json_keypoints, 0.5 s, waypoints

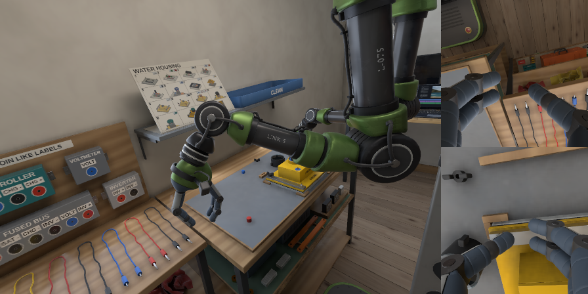R 484 -338 82, 7 0 -100, -100 4 -7, 16, tips 0 -9 140, 12 24 146, -12 24 146. L 298 457 264, -1 1 -100, 33 94 1, 32, tips 0 25 145, 12 -24 147, -12 -24 147. Base. Camera -73 654 586, 74 -58 -35, -65 -74 -16
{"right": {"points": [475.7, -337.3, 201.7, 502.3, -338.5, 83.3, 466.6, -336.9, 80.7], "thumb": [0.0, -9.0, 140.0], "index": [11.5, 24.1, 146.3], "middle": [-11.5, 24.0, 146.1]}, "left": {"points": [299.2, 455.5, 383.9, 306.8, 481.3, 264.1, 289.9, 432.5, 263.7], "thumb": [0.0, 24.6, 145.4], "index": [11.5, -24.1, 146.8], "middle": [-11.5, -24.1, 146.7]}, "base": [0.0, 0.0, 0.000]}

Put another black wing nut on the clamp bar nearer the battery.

{"right": {"points": [564.5, -409.9, 180.2, 585.4, -410.7, 59.3, 534.1, -407.2, 61.3], "thumb": [0.0, -25.1, 145.5], "index": [11.5, 24.4, 146.4], "middle": [-11.5, 24.7, 146.1]}, "left": {"points": [300.2, 456.2, 383.1, 307.8, 481.9, 263.3, 290.9, 433.1, 262.9], "thumb": [0.0, 24.8, 145.5], "index": [11.5, -24.0, 146.9]}, "base": [-0.2, 0.1, 0.000]}
